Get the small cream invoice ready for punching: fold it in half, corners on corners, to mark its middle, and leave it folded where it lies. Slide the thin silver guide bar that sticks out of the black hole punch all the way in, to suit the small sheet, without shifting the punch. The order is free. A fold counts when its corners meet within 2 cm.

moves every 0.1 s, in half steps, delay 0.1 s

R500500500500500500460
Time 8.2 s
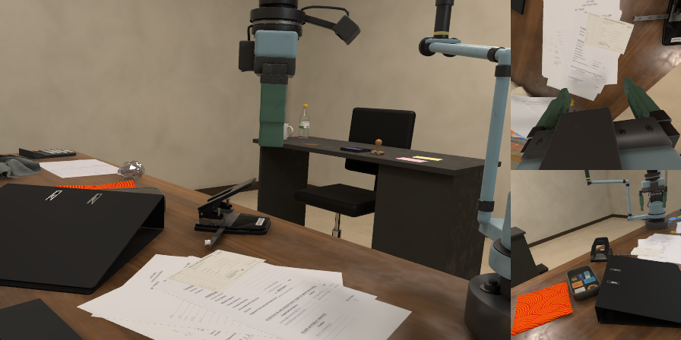C510 R505517394500600500505500600094

R487514511504502499460
R465536531508504499460
R444556550514506499500
R435566558517506500500
R434570561519508499460
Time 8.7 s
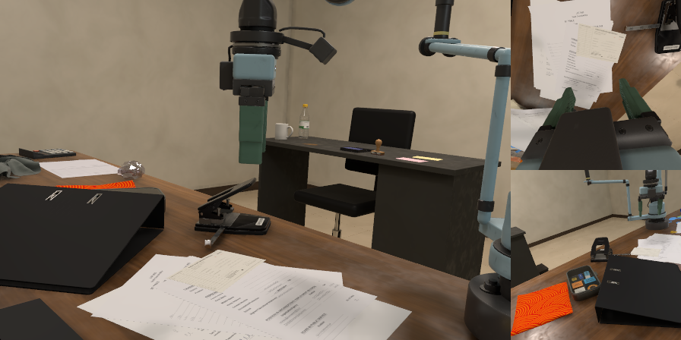C510 R497525401501600507508493599071

R436574562519508499460
R442578559519508499460
R450580554517506500465
R464576544514506499500
R476572537513506499500
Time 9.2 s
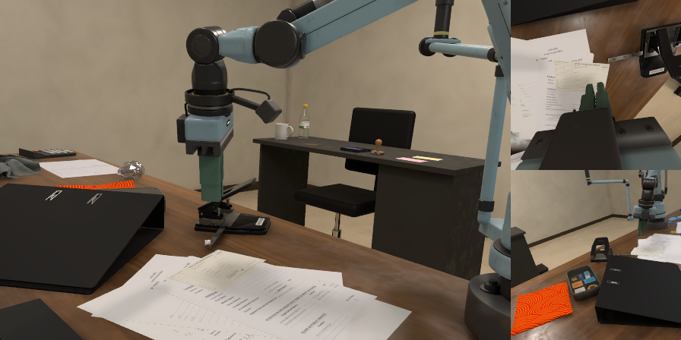C510 R483543415503598521513479597000

R489558526
R496546517
R499530509
hold
hold
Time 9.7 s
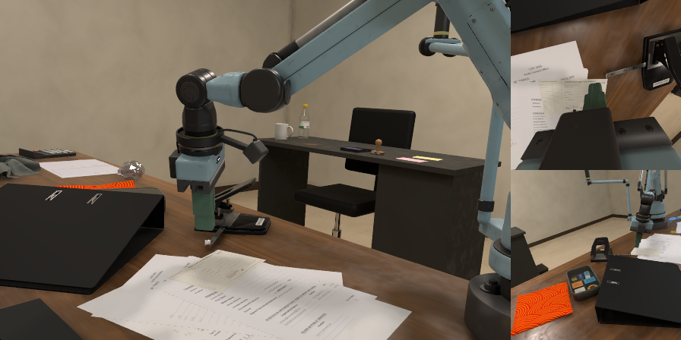C510 R481555420504597525515474595000

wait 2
R500504500
R500524504
R498546512500502500500
R500552522
R502544533
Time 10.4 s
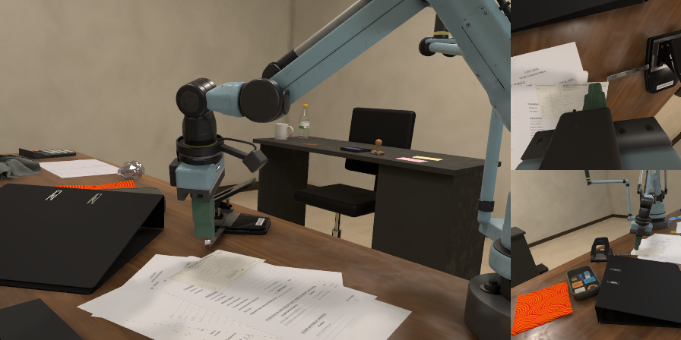C510 R481560421504597525516474595000

R506526547
R507510557
R510500563
R512498564
R511500560
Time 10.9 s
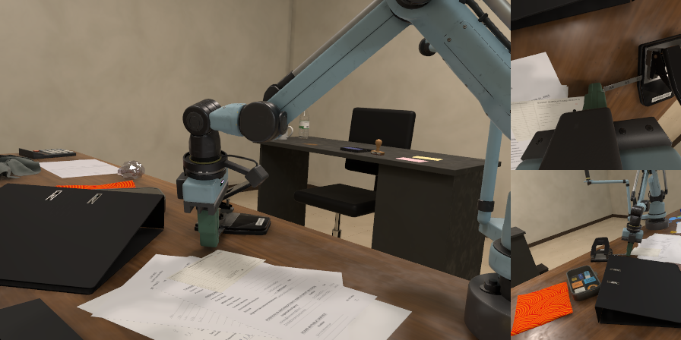C510 R482566432504597525516475595000

R508500553
R506500538
R504500526
R503500512
hold
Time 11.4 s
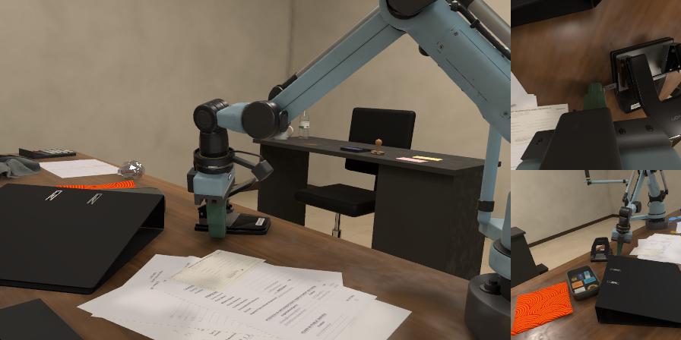C510 R484566444504597525516475595000

hold
R498482479
R495466455500504500540
R499452427491512504540
R508454417481522505540
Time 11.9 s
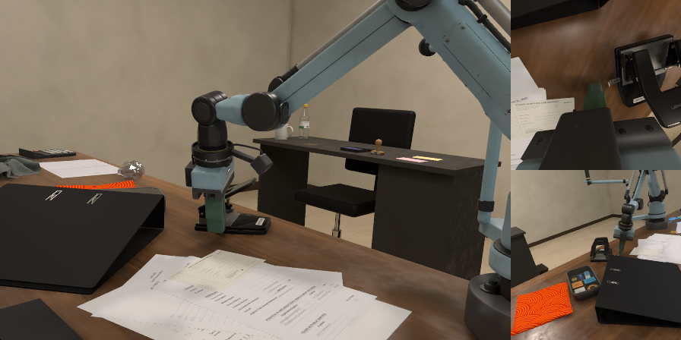C510 R484561438504597525518475595000

R518468405473528508540
R524488398473530508540
R525498400475526508540
R521500417479522506540
R513500450486514503537
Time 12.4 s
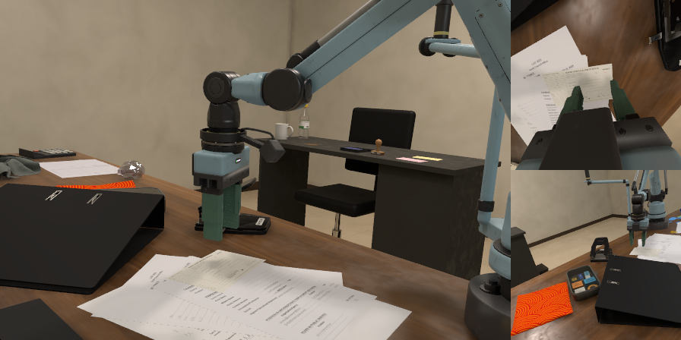C510 R488556415501600504540496592056

hold
hold
hold
hold
hold
R500520500
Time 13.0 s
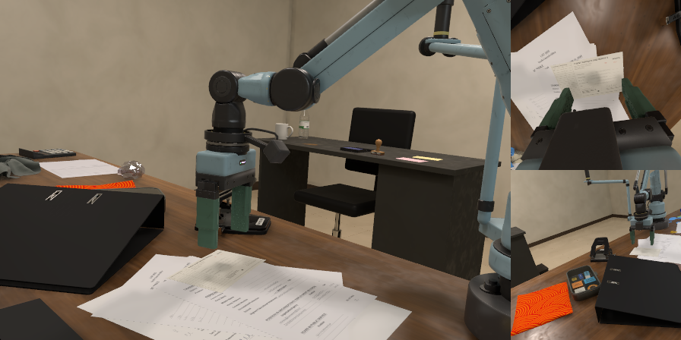C510 R490556411500600500544500590086

R500538500
R500548500
R498546501
R500540500
R500530500
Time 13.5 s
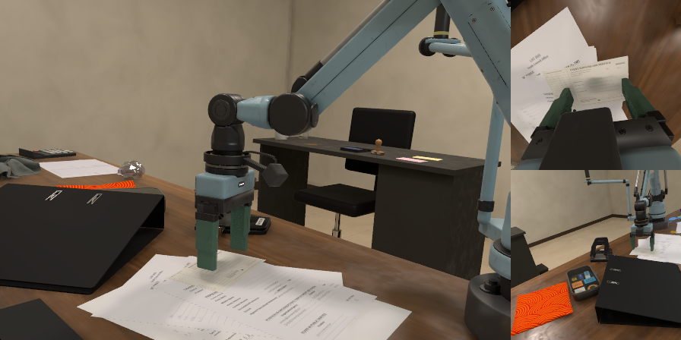C510 R489565411500600500544500590086

R500516500
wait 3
R500506500500500500490
R500506500500500500490
R500506500500500500490
hold
R501506502500500500490
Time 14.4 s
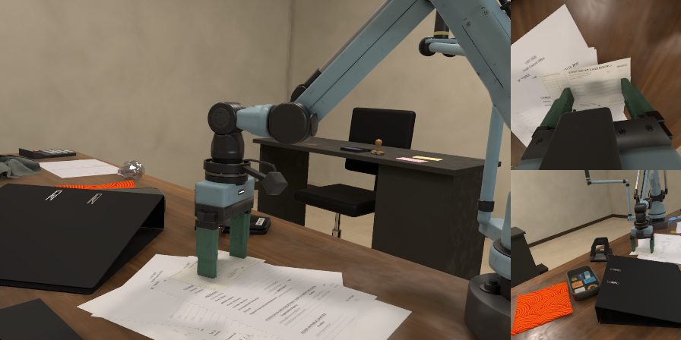C510 R489567411500600500544500590077

R500506500500500500490
R500506500500500500490
R500506500500500500490
R500506500500500500490
R500506500500500500490
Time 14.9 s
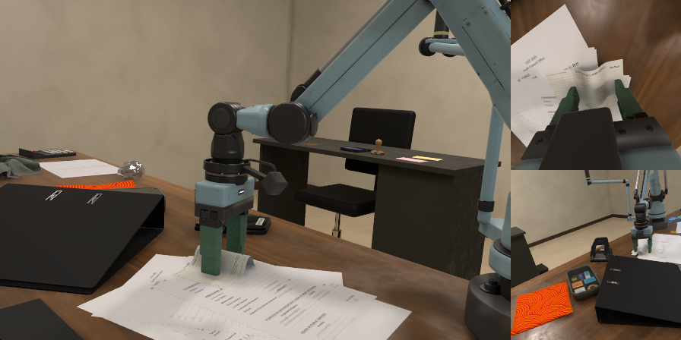C510 R489567411500600499544501590063

hold
hold
R500506500500500500526
hold
hold
hold
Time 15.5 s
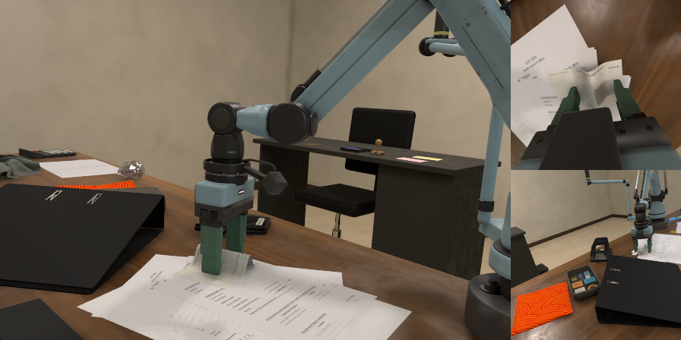C510 R489567411500600499544501590068

hold
R501504502
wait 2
R500502500500500500514
R500494500
R499484496
R494478485
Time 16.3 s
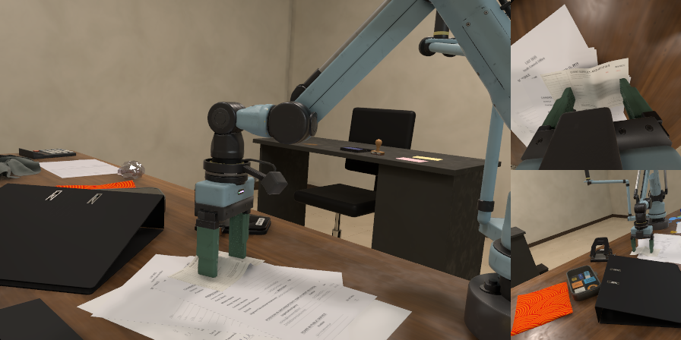C510 R489567411500600499544501590080

R488480475
R490488480
hold
R499498498
hold
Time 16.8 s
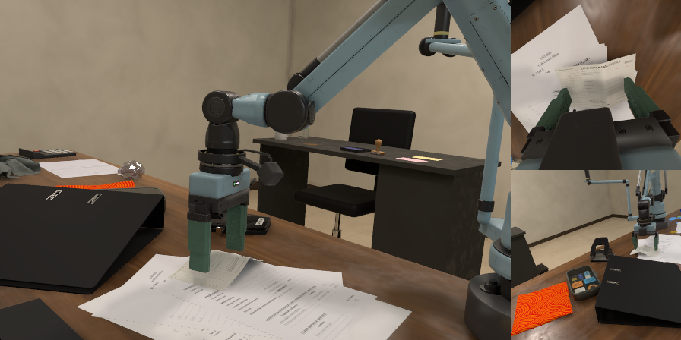C510 R488563407500600499544501590094

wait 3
R500510500
R500520500
R500524500
R500522500
R500514500
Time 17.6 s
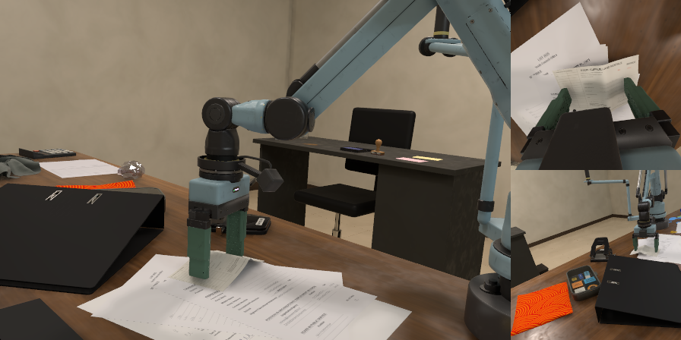C510 R488566407500600499544501590094

hold
R500506500500500500490
R500506500500500500490
R500506500500500500490
hold
R500506500500500500493
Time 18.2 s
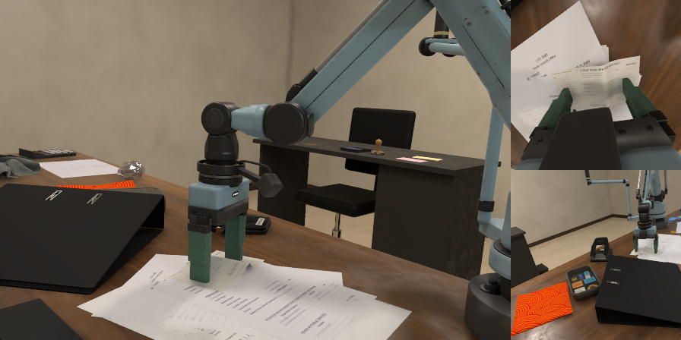C510 R488567407500600500544500590084

hold
hold
hold
R501502502506500498500
R501498502515500494500
R500496500519500493500
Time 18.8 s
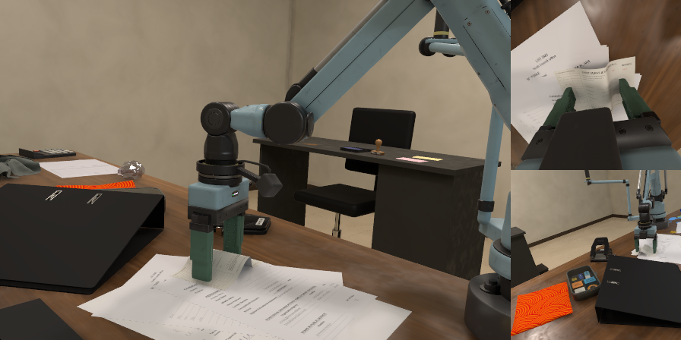C510 R488567407501600501543498590078

R500498500
R501502502506500498503
R501502502
hold
hold
hold
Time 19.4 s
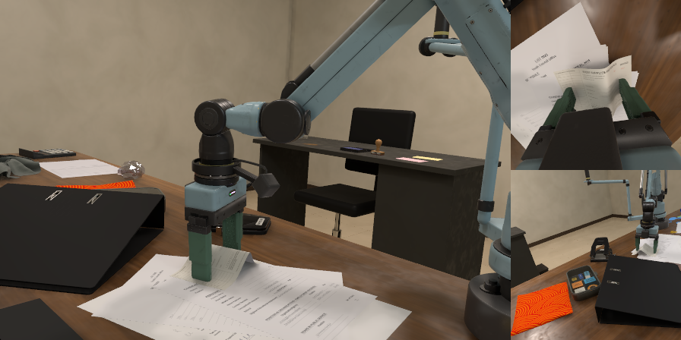C510 R487566407503600508543492590078

R500504500502500499497
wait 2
R499504498502500499490
R499504496
R497504493502500499490
R496504489502500499490
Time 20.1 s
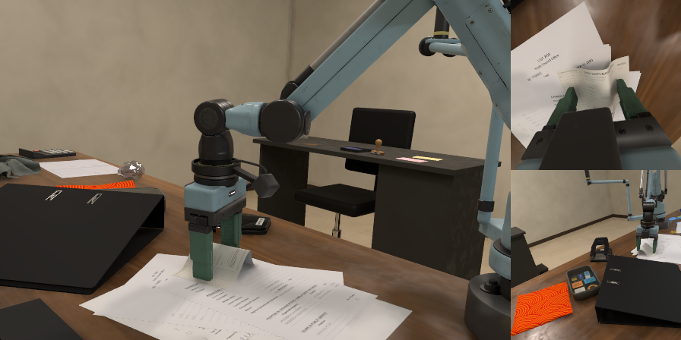C510 R487566407503600508543491590070

R495504487502500499490
R493504488502500499490
R494504491502500499495
R496504491
R498504494
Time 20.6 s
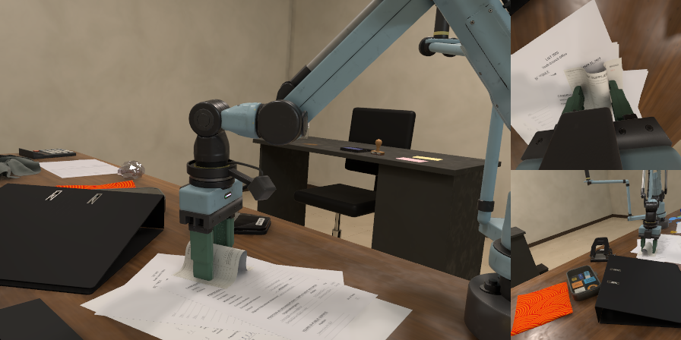C510 R486567404504600508543491590045

hold
hold
R499490498498500501500
R499478498496500501490
R500478500496500501490
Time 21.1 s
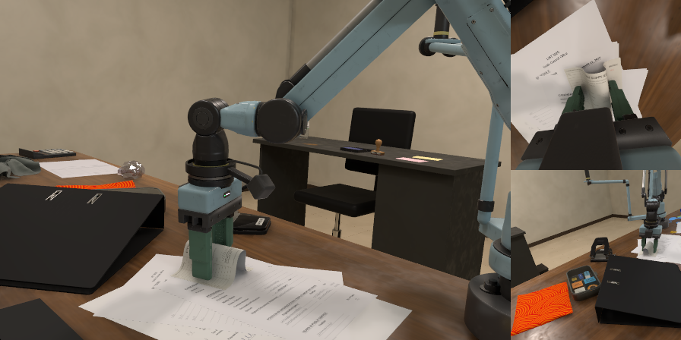C510 R486565404503600508543492590045

R500486500496500501490
R500492500
R500494500500500500490
R500496500500500500490
R500494500502500499490
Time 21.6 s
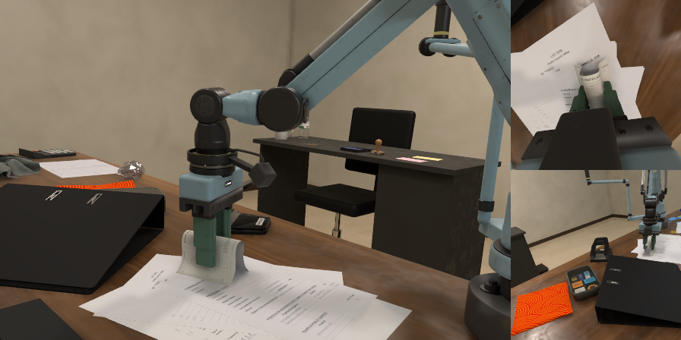C510 R486562404503600506543493590025

R502488506511500496490
R504482511522500489491
R508484520531500486492
R512492525534500482495
R513500527538500483500
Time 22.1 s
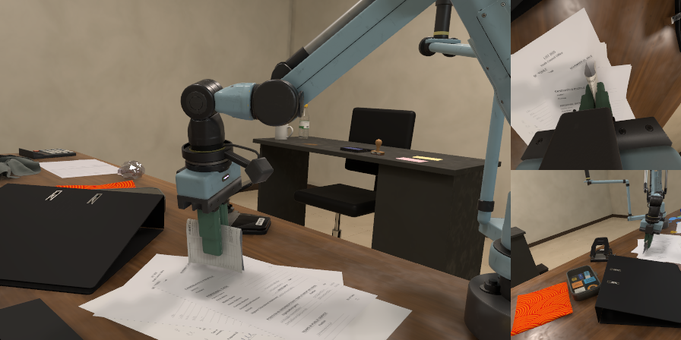C510 R487559406510597521542477588006

R511508523538500483500
R509512518538500483500
R506514510536500482500
R504510505525500488500
hold
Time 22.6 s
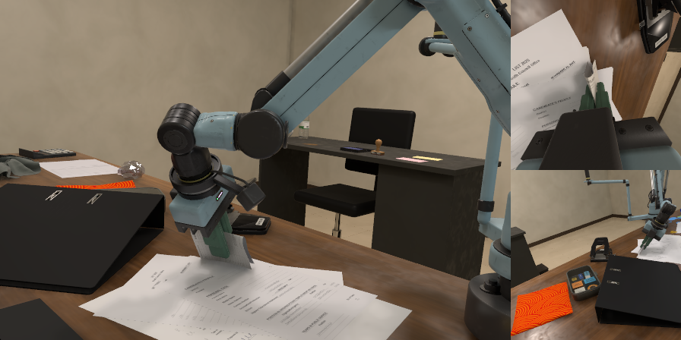C510 R489561411524584549536445575006

hold
hold
R500500500500500500536
hold
hold
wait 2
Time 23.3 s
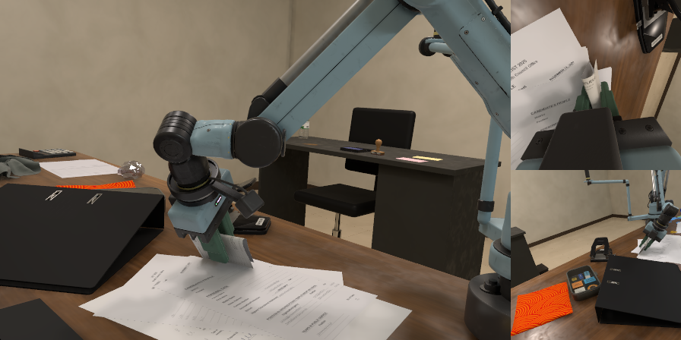C510 R490562411524582552536443574026

hold
R497500499
R494500490
R489500478
R484500465
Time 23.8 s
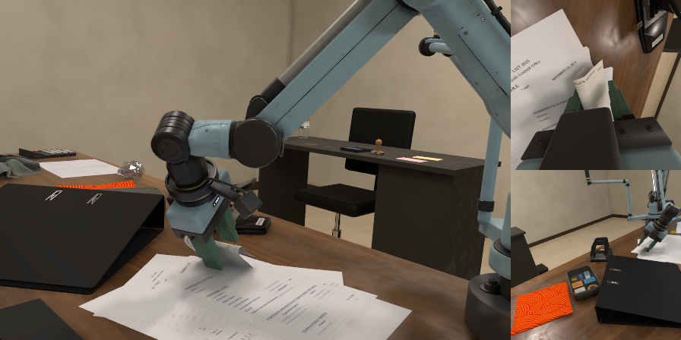C510 R489562410524582552536443574042

R481500456497500499500
R476500449494500502500
R475500447487500505500
R477496451478500511500
R479488457469500514500
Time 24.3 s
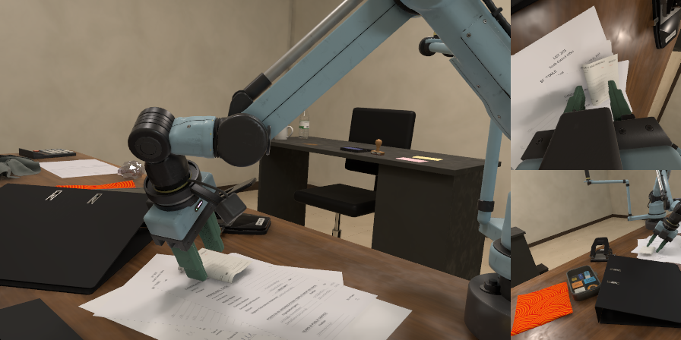C510 R483562399523585547537448577042

R484476465464502518500
R487464473462500517538
R490452480462500517500
R493444488464500518500
R497442493464500518500
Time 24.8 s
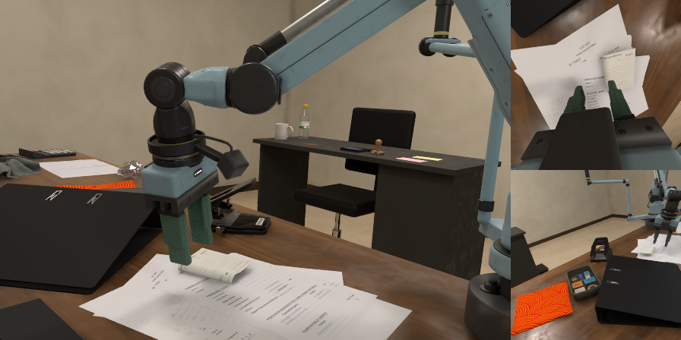C510 R480554391509598519543479588042

R499446496466500518500
R497464499477500511500
hold
hold
hold
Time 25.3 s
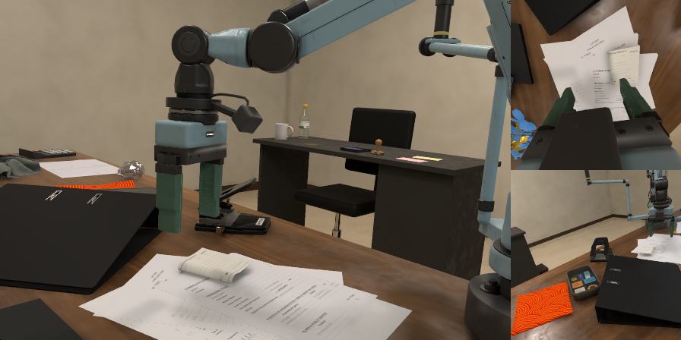C510 R479545391499600500544501590080

hold
hold
hold
hold
hold
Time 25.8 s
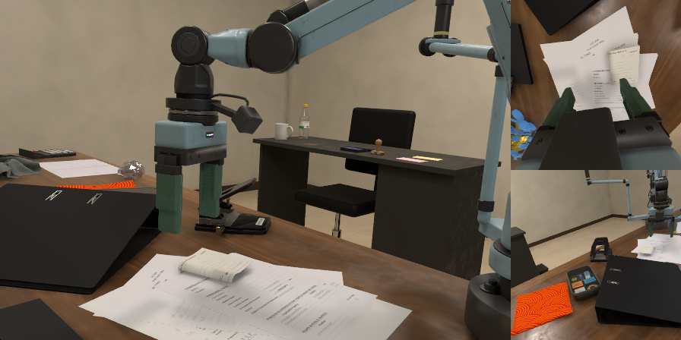C510 R479545391500600500544500590080

hold
hold
hold
hold
hold
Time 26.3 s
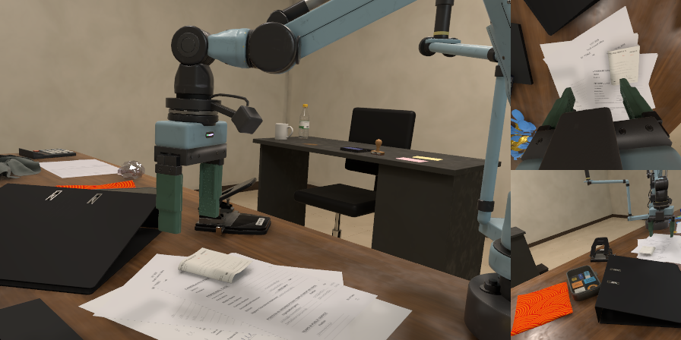C510 R479545391500600500544500590080

done
